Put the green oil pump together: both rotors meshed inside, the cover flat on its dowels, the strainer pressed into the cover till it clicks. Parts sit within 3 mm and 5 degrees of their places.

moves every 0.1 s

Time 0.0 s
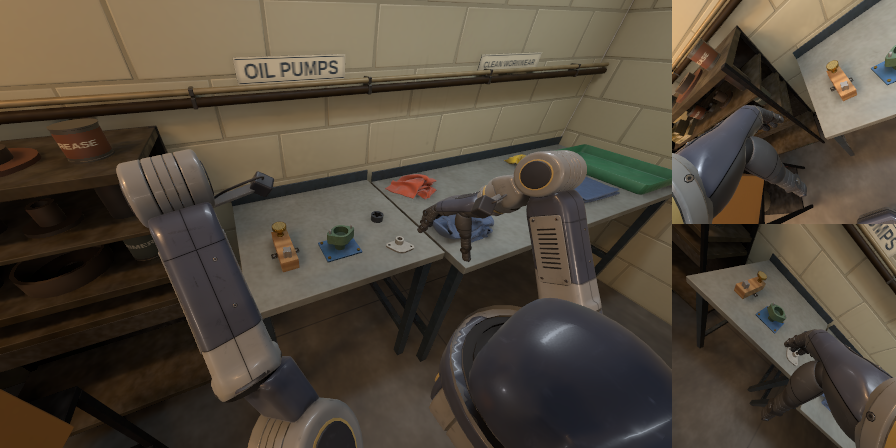C537 R560593358500600500445500583096t515488623i521606624m504606625r487607622l472604602e594602294 L445583332500600500556500417096t515512623i521394624m504394625r487393622l472396602e491585266

R500499498 L500499498
hold
Ri501500500r500489501l500498501
Ri502500500m501500500r500458494l502476507
Rm502500500r502436467l506446496
Rm502500500r503447447l507438468
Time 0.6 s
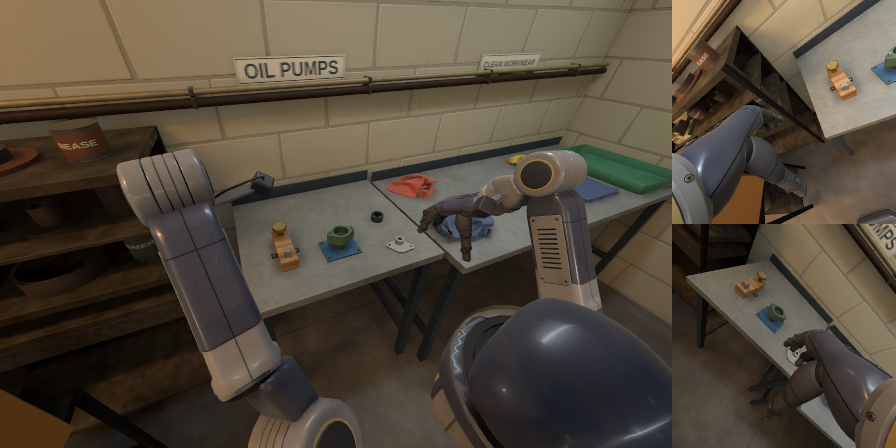C537 R560593358500600500445500583096t515488623i523605624m505606625r488565615l474579609e594602294 L445583332500600500555500417096t515512623i521394624m504394625r487393622l472396602e491585266

Ri501500500r502475452l504461454
Rl501488464
Rl501500483
Rl501500495
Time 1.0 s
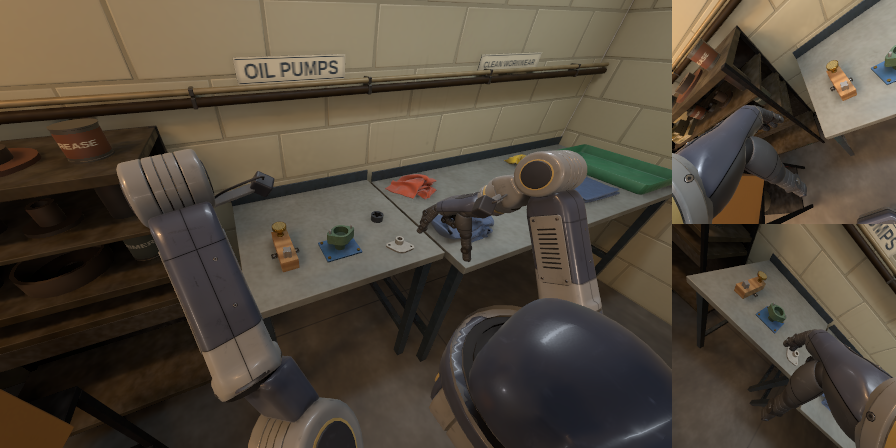C537 R560593358500600500445500583096t515488623i524605624m506606625r490540567l478539563e594602294 L445583332500600500555500417096t515512623i521394624m504394625r487393622l472396602e491585266

Rr500500499l501499497 B502497500
Rl500500498 B508489500
R500500500 L500500500 B516478500
B523468500
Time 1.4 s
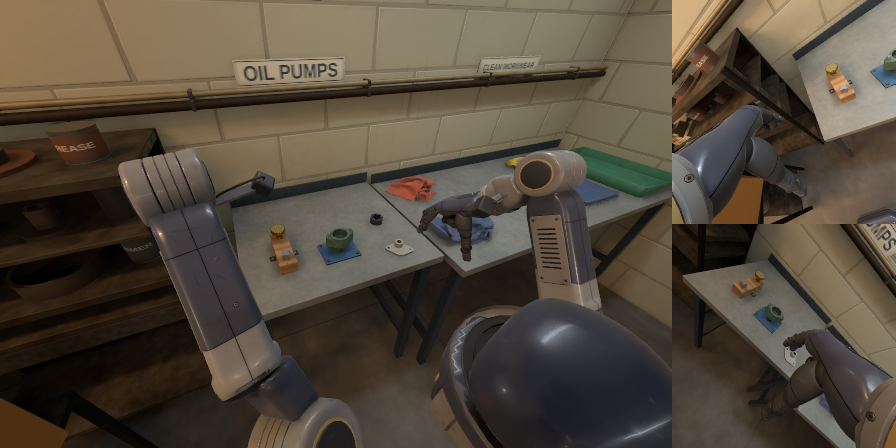C537 R560593359500600500445500583096t515488623i524605624m506606625r490540566l478539560e594602296 L445582333500600500555500417096t515512623i521394624m504394625r487393622l472396602e492585269

B529460500
B533454500
B535450501
B535450501
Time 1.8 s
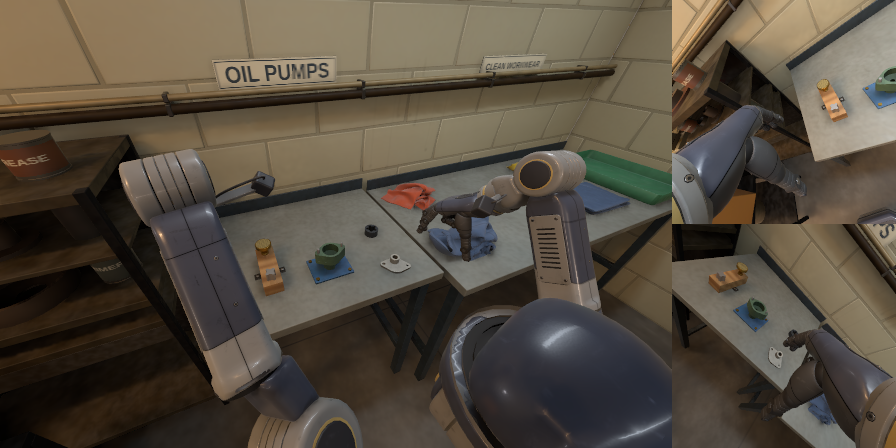C537 R560594358500600500445500583096t515488623i524605624m506606625r490540566l478539560e594602294 L445583333500600500555500417096t515512623i521394624m504394625r487393622l472396602e491585266

B534452500
B531457500
B526464500
B520472500
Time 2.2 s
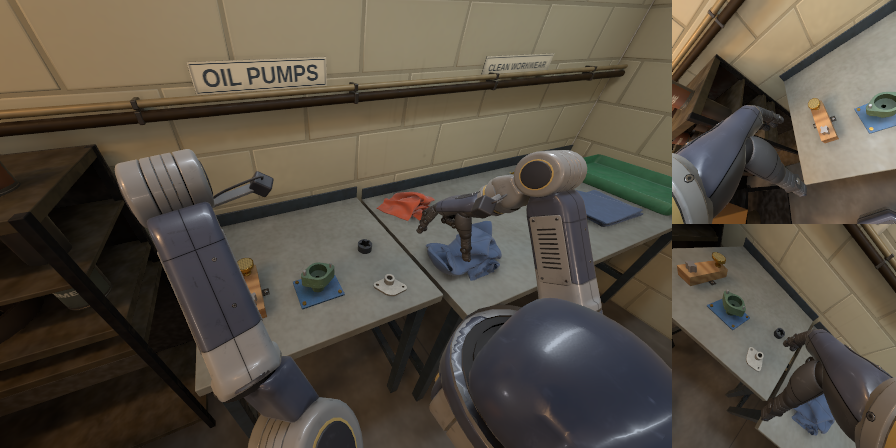C538 R559594357500600499445500583096t515488623i524605624m506606625r490540566l478539560e593602293 L445583332500600500555500417096t515512623i521394624m504394625r487393622l472396602e490585265

B512482500
B505493500
hold
hold
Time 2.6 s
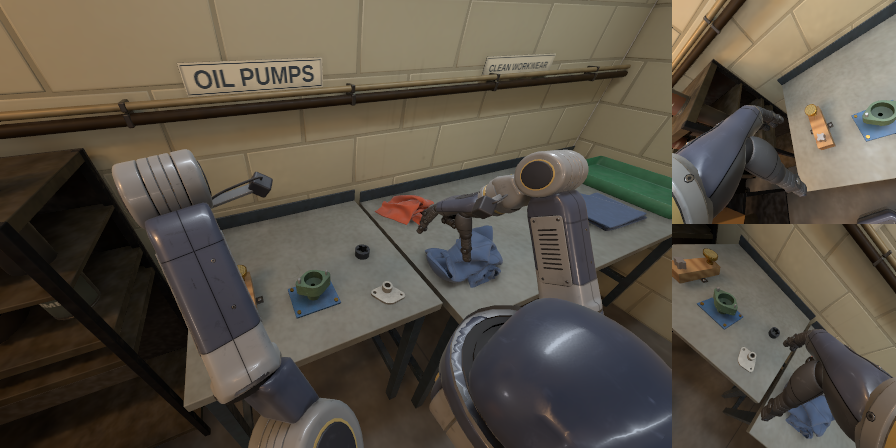C537 R559593357500600500445500583096t515488623i524605624m506606625r490540566l478539560e593602293 L444582331500600500555500417096t515512623i521394624m504394625r487393622l472396602e491585265

hold
hold
hold
hold
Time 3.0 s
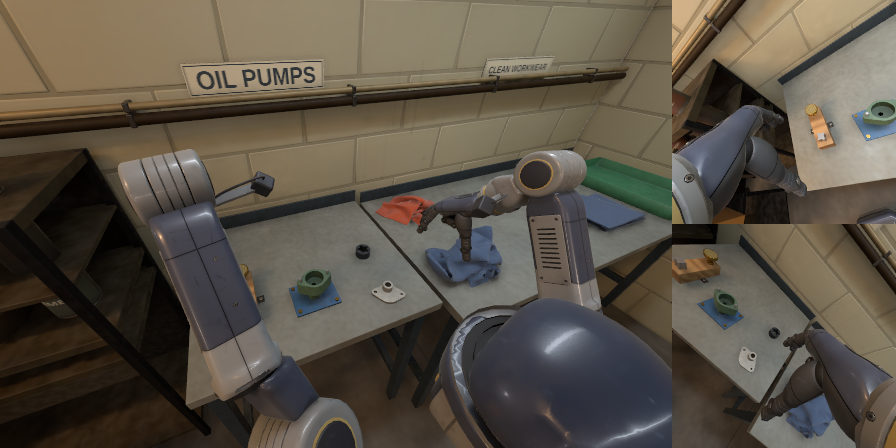C537 R560594358500600500445500583096t515488623i524605624m506606625r490540566l478539560e594602294 L445583333500600500555500417096t515512623i521394624m504394625r487393622l472396602e491585266

hold
hold
R495506507500501500500t500508501i500492501m500492500
R489516518500502500500t500512501m500488500 L500500499
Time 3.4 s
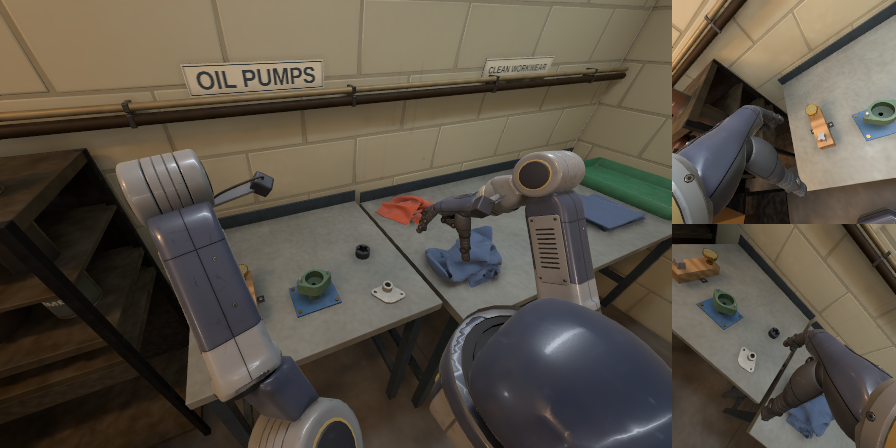C537 R559594359500600500445500584096t515489623i524604625m506605625r490540566l478539560e593603295 L445582332500600500555500417096t515512623i521394624m504394625r487393622l472396602e491585267

R484524528500504500500t500508501i500493501m500488500
R480529534500505500500t500505500i500495500m500495500
R478531536501504500500t500504500i500497500
R478532537501504500500t500512501i500494501m500496500r500501498l501500498e485508513
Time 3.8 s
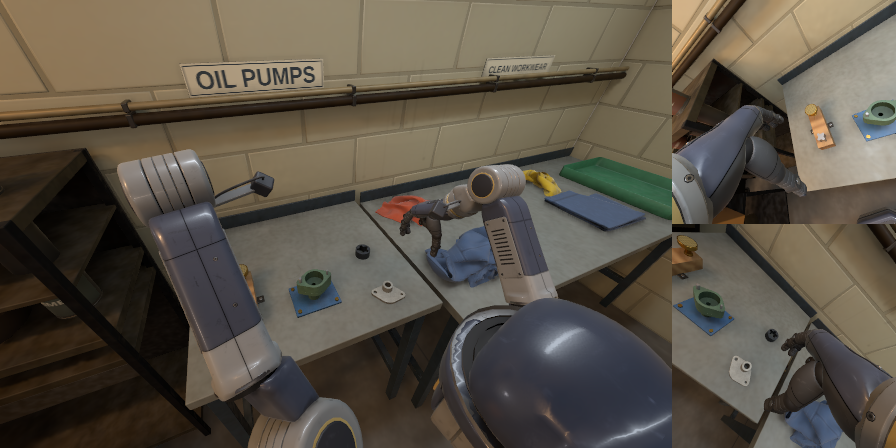C537 R551607374500600499450501587080t515499624i524594626m506594625r490540566l478539560e587607300 L445583332500600500555500417096t515512623i521394624m504394625r487393622l472396602e491585266

R478532537501505500500t500503500i500499500m500498500r500501500l501500500e486505514
R478532537501505500500t500498500m500499500e484504515
R478532538501505500500m500502500r500500501l500500501e482504517
R478533538502505500500e481502518
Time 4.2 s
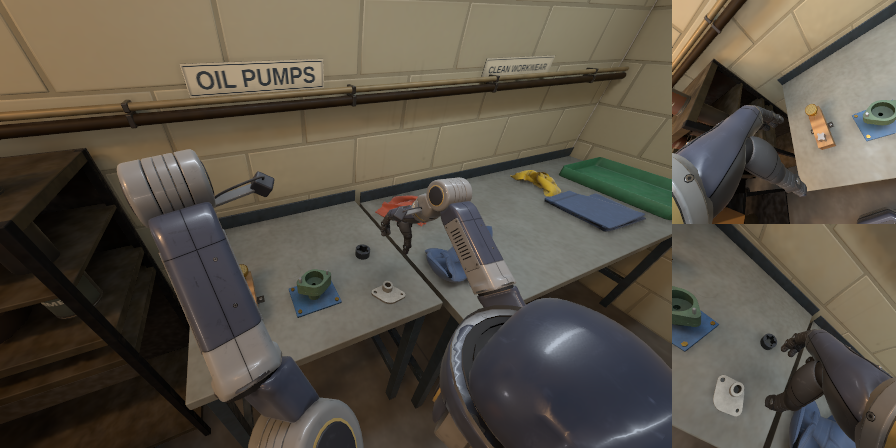C537 R541622391500600499456501590076t515501625i524593626m506593625r490540566l479539560e580608307 L445583332500600500555500417096t515512623i521394624m504394625r487393622l472396602e491585266

R477533538502505500500
R477532538501505500500
R478532538501505500500
R479531538502504500500
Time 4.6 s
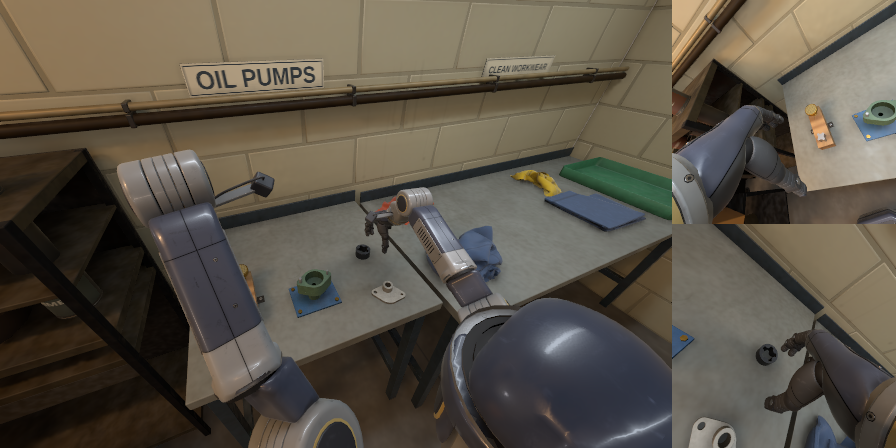C537 R532637408500600499463501593078t515500624i524593626m506594625r490540566l479539560e570608316 L445583332500600500555500417096t515512623i521394624m504394625r487393622l472396602e491585266

R480532535502504500500
R482532530501505500500
R489527518501504500500
R496521507502503500500
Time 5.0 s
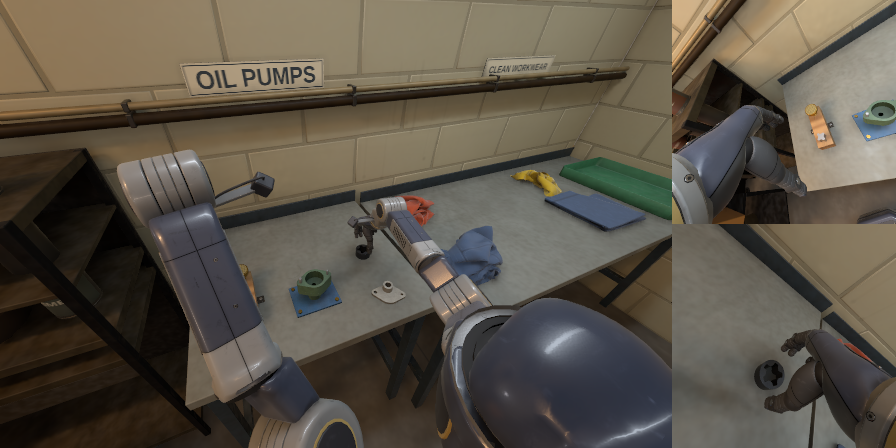C537 R525651421500600499468501595078t515500624i524593626m506594625r490540566l479539560e560605323 L445583332500600500555500417096t515512623i521394624m504394625r487393622l472396602e491585266

R500511501
hold
hold
hold
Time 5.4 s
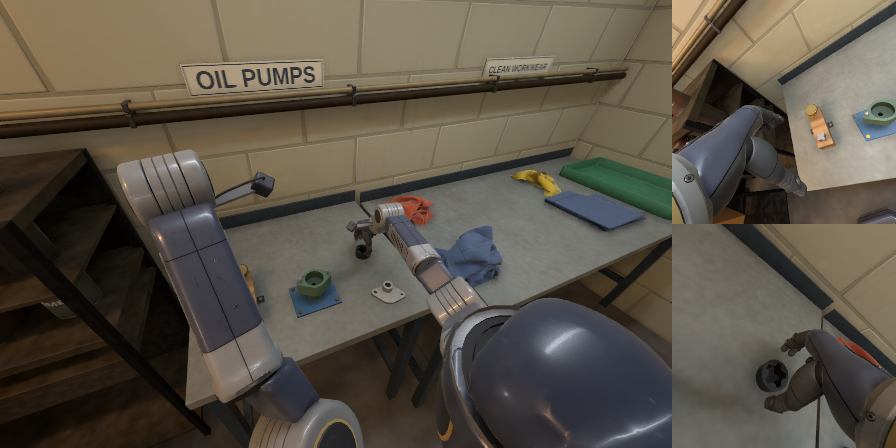C537 R524654422500600500469500595078t515500624i524593626m506594625r490540566l479539560e559607323 L445583332500600500555500417096t515512623i521394624m504394625r487393622l472396602e491585266

R499499499
hold
R500501499t500505500i500496500m500495500
R500506498e500498502
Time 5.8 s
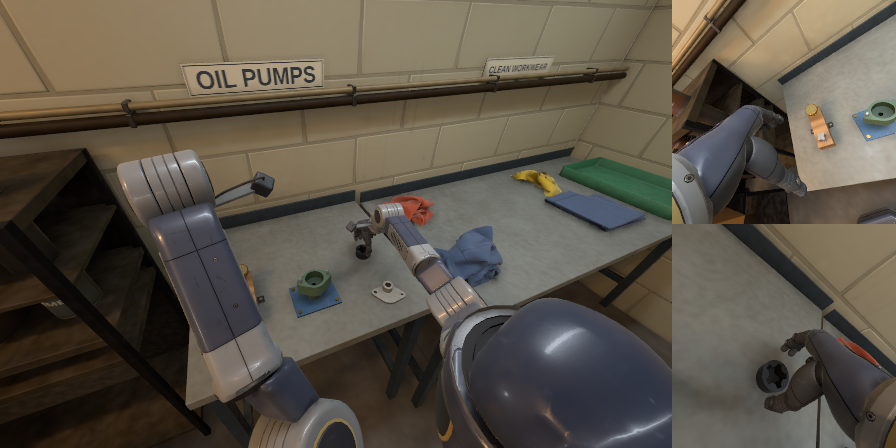C537 R524654422500600500469499595077t515501625i524593626m506593625r490540566l479539560e559607323 L445583332500600500555500417096t515512623i521394624m504394625r487393622l472396602e491585266

R500510498499500500500i500496500m500495500
R500509499t500504500i500496500m500495500
R499506498t500504500i500496500m500495500
R500502498t500504500i500496500m500495500
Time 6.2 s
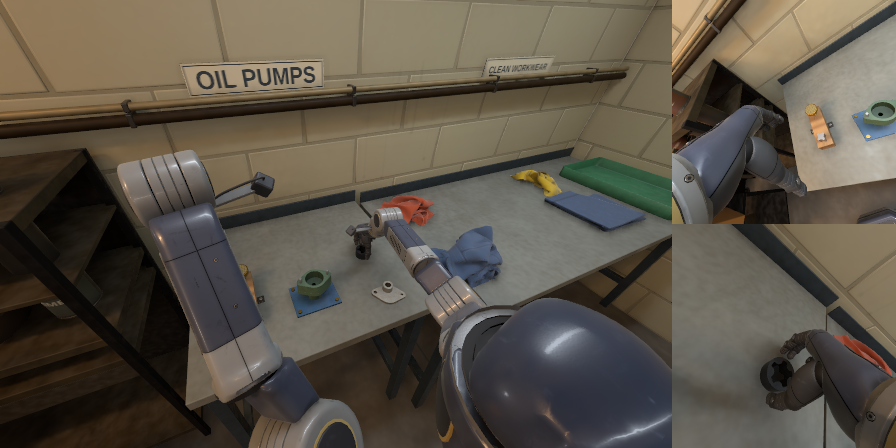C537 R524659422500600499469501595065t515507624i524587626m506586625r490540566l479539560e558607323 L445583332500600500555500417096t515512623i521394624m504394625r487393622l472396602e491585266

Rt500504500i500496500m500495500
Rt500504500i500496500m500495500
Rt500504500i500496500m500495500
Rt500504500i500495500m500495500
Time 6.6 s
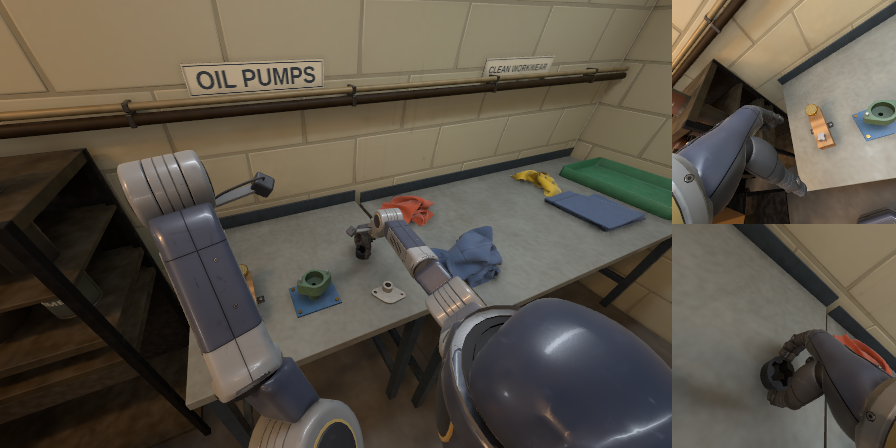C537 R525659422500600499469500595055t515511624i523582626m506580625r490540566l479539560e558607323 L445583332500600500555500417096t515512623i521394624m504394625r487393622l472396602e491585266

Rt500504500i500495500m500495500
Rt500499500i500495500m500495500
Ri500495500m501500500
Ri500495500
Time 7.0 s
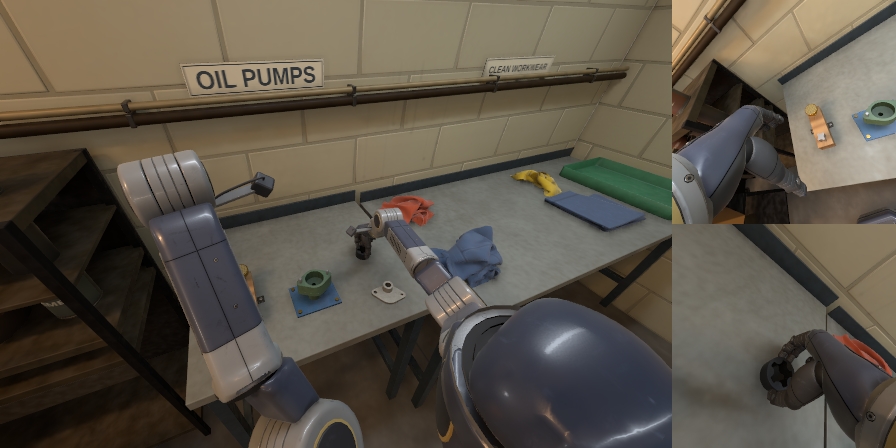C537 R524659422500600500469500595051t515511625i524576626m506577626r490540566l479539560e558607323 L445583332500600500555500417096t515512623i521394624m504394625r487393622l472396602e491585266

Rt500502500i500499500m500498500
Rt501513499i500496499m500493498r500500498l500500499
Rt501523497i499491498m499489497r500500497l501500497
Rt502528495i499487498m500487496
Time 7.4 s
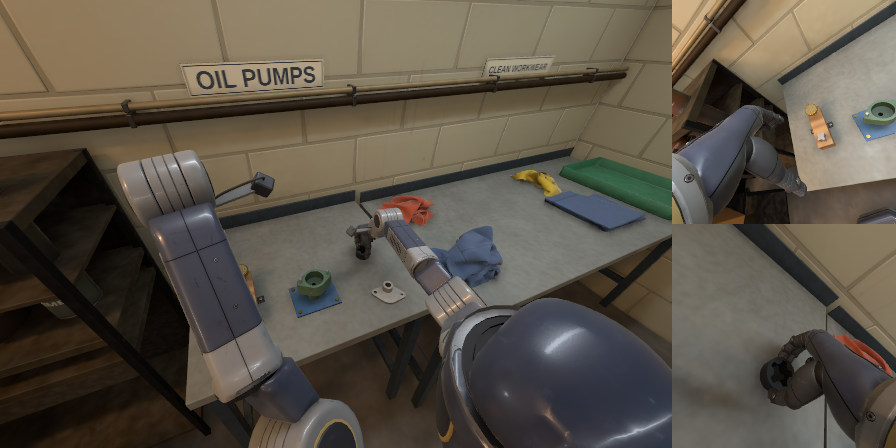C537 R525659422500600499469501595047t515513624i524575625m506576625r490540564l479539558e558607323 L445583332500600500555500417096t515512623i521394624m504394625r487393622l472396602e491585266

Ri499488498r500500497l501501497
R499497497t502527494i499486497m500486496r500500497l501501497
hold
Rr500500497l500500498
Rl500500498
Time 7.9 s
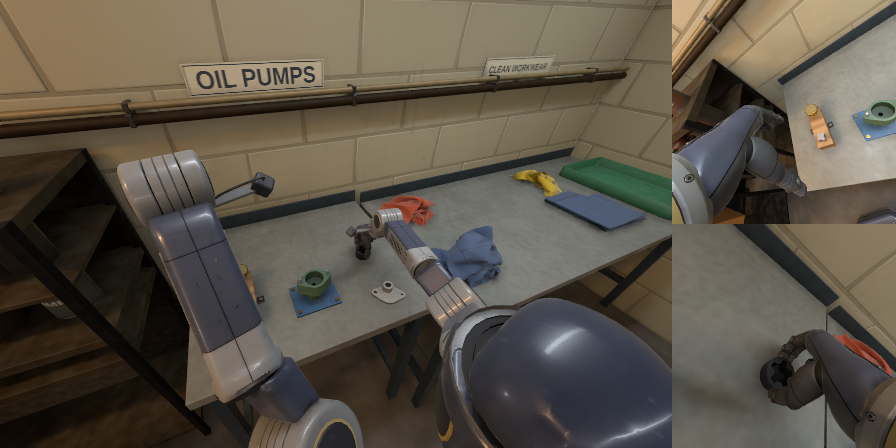C537 R524659421500600499469501595046t515514624i525575625m507575625r490540561l479540555e559607323 L445583332500600500555500417096t515512623i521394624m504394625r487393622l472396602e491585266

hold
R499496498r500501497l500501498
R498487497500498499500
R496476494499497499500
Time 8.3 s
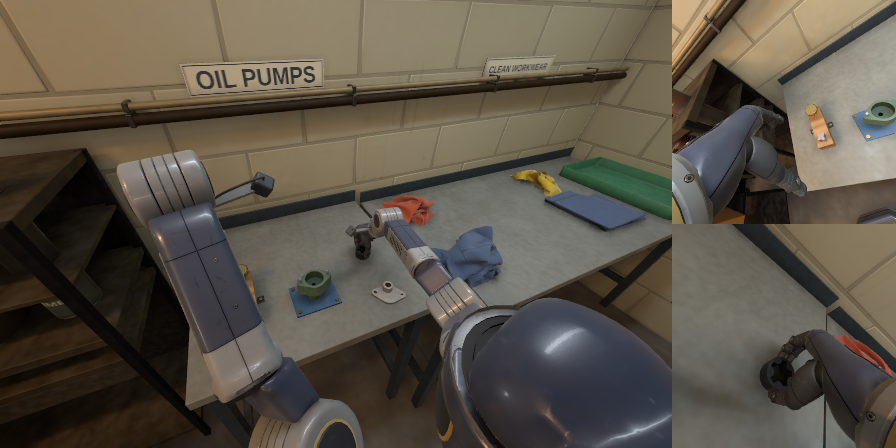C537 R524657421500600499468501595046t515514624i525575625m507575625r490541557l478541552e559607323 L445583332500600500555500417096t515512623i521394624m504394625r487393622l472396602e491585265

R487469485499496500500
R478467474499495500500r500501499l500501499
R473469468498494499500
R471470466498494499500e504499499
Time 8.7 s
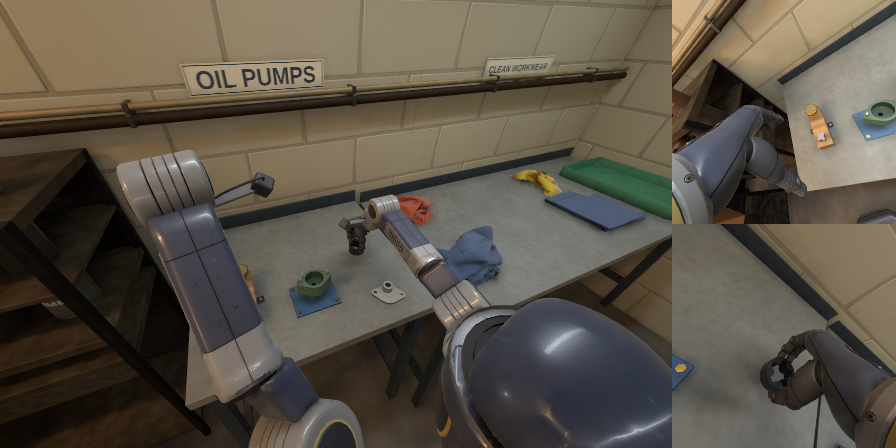C537 R516644412501600498462502592046t515514624i525575625m506575625r490542556l478542551e561607321 L445583332500600500555500417096t515512623i521394624m504394625r487393622l472396602e491585266

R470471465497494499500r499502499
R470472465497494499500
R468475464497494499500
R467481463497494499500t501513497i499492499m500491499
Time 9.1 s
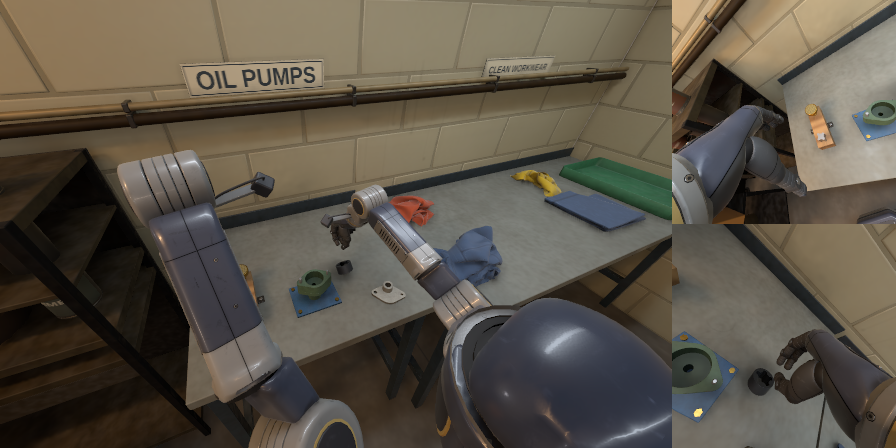C537 R503632397503600495454506588009t517538619i523562622m506562621r490543556l478542551e561607322 L445583332500600500555500417096t515512623i521394624m504394625r487393622l472396602e491585266

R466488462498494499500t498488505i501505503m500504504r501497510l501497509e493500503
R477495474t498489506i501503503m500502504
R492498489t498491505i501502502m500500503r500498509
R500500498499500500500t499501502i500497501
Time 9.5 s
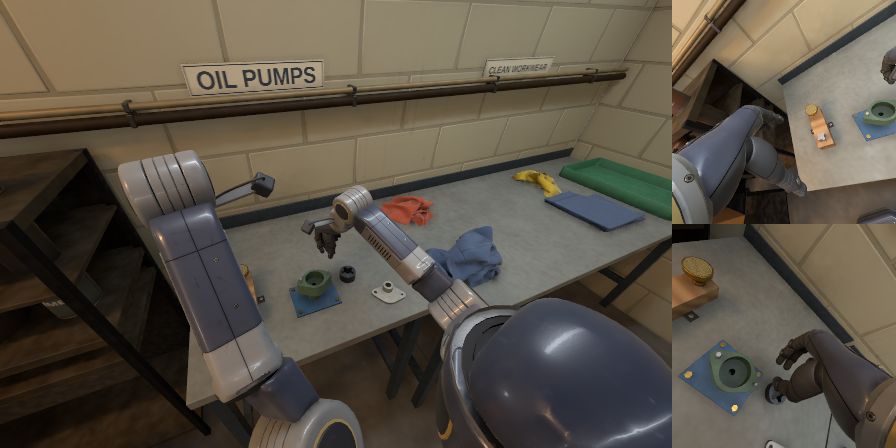C537 R493629387504600494449507586018t515530624i524564625m506563625r490540565l479539559e560608322 L445583332500600500555500417096t515512623i521394624m504394625r487393622l472396602e492585266

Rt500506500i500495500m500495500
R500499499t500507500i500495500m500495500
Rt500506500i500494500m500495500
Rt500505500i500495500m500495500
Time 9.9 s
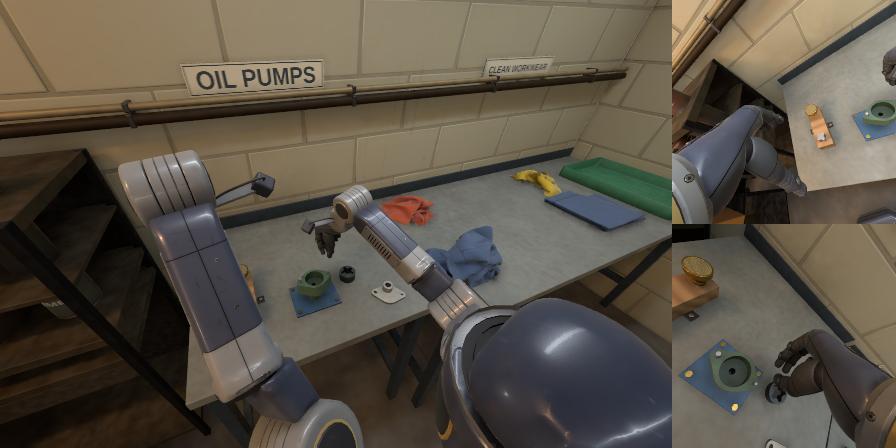C537 R493629387504600493449508586005t515537625i524558626m506556625r490540566l479539560e560607322 L445583332500600500555500417096t515512623i521394624m504394625r487393622l472396602e491585266

Rm500497500
R505501501501501500500t500489500i500510500m500511500
R513503505501502500500t500480500i500516500m500519500
R521508509501503501500t500473500i500521500m500523500
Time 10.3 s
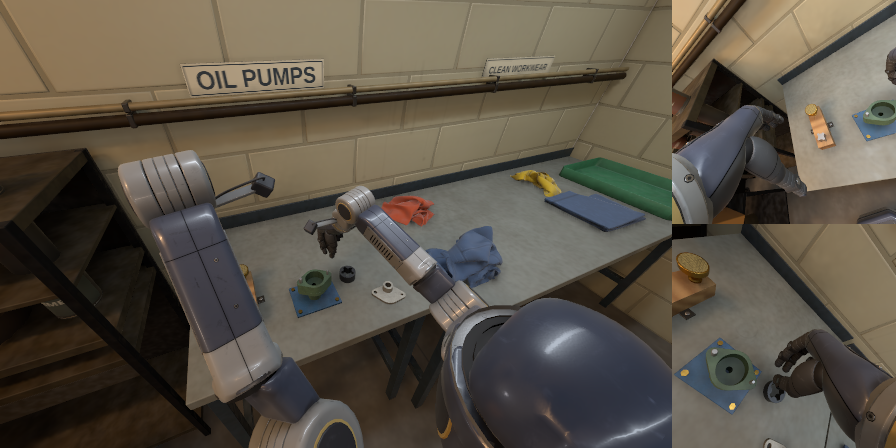C537 R496630388504600494450507587018t515531625i524563626m506563625r490540566l479539560e561608321 L445583332500600500555500417096t515512623i521394624m504394625r487393622l472396602e492585266

R528513513502504502500t500472499i500525500m500524500
R527522512503504501500t500478500i500523500m500522500
R521532509503505501500
R513538505503505501500t500494500e502516483
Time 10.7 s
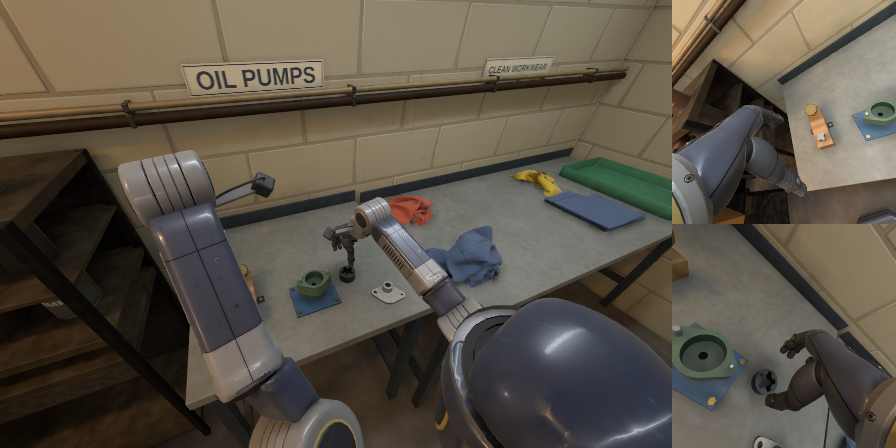C537 R507640394502600497456504590074t515502625i524591626m506591626r490540566l479539560e564614314 L445583332500600500555500417096t515512623i521394624m504394625r487393622l472396602e491585266

R507537502503504501500e500514484
R504530500502504501500m500501500
R501520499i500501500
R500511498501502500500
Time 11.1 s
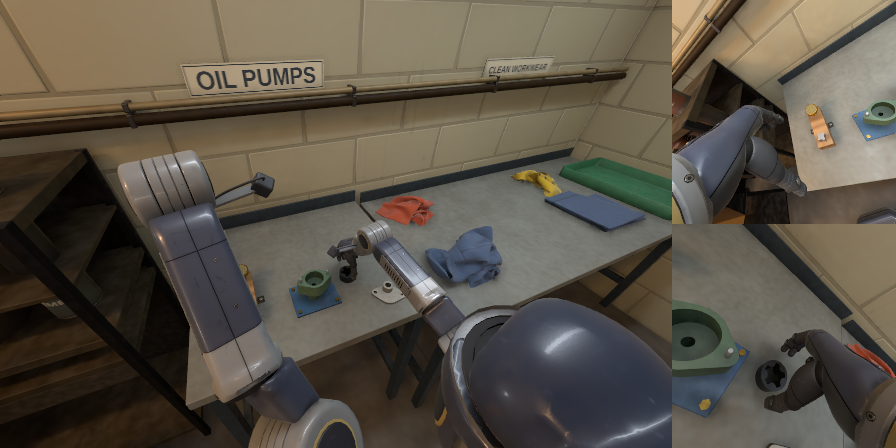C537 R509654395500600499461501592077t515500625i524593626m506593626r490540566l479539560e563619309 L445583332500600500555500417096t515512623i521394624m504394625r487393622l472396602e491585266

R500504499
R500500499
hold
Rt500499500m500499500
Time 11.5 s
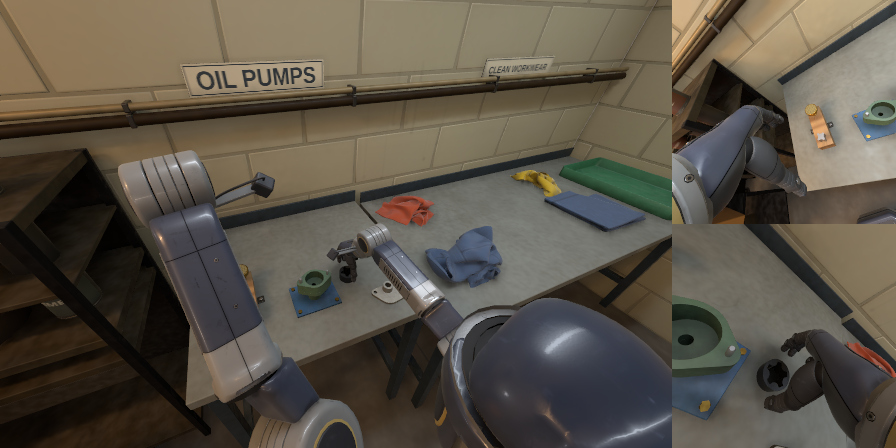C537 R509655395500600500462500592078t515500625i524593626m506593626r490540566l479539560e563620308 L445583332500600500555500417096t515512623i521394624m504394625r487393622l472396602e491585266

R499502498t500504500i500496500m500495500
R499506498t500504500
R500509498m500495500
R500508499t500503500i500496500m500495500
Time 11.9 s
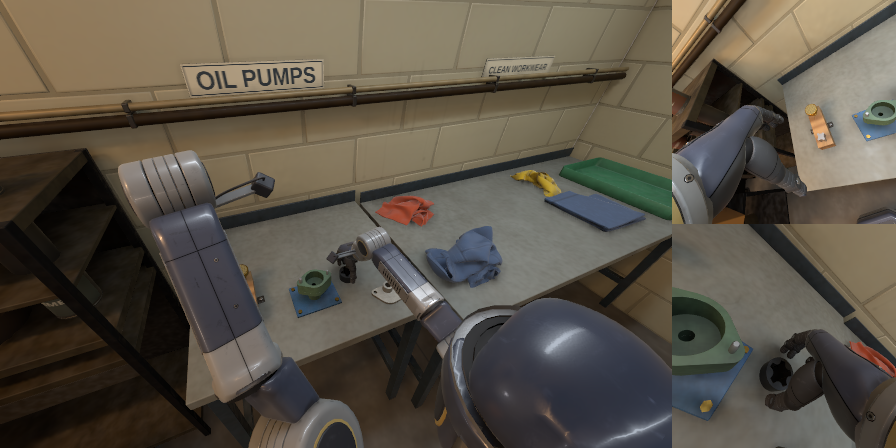C537 R509658395500600500462500592070t515504625i524590626m506588626r490540566l479539560e562621307 L445583332500600500555500417096t515512623i521394624m504394625r487393622l472396602e491585266

R500505499t500503500m500495500
Rt500503500i500497500m500495500
Rt500503500i500496500m500495500
Rt500503500i500496500m500495500
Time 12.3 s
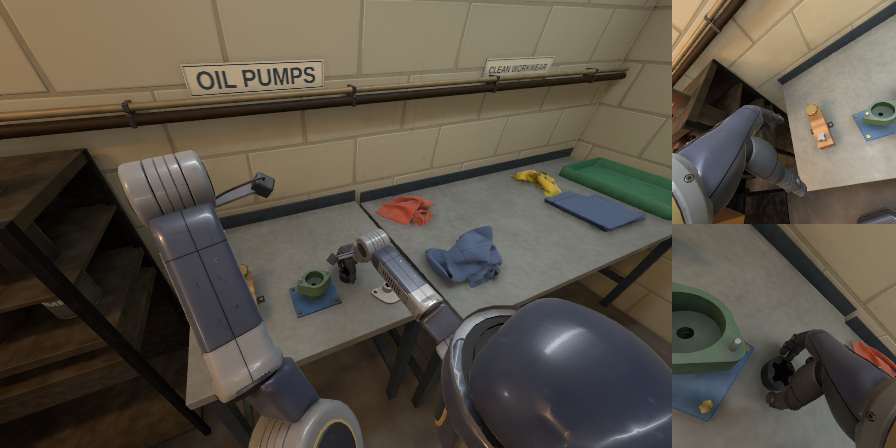C537 R509659395500600500462500592061t515507625i524585626m506581626r490540566l479539560e562621307 L445583332500600500555500417096t515512623i521394624m504394625r487393622l472396602e491585266

Rt500503500i500496500m500495500
Rt500504500i500496500m500495500
Ri500495500m500494500
Rt500504500m500500499
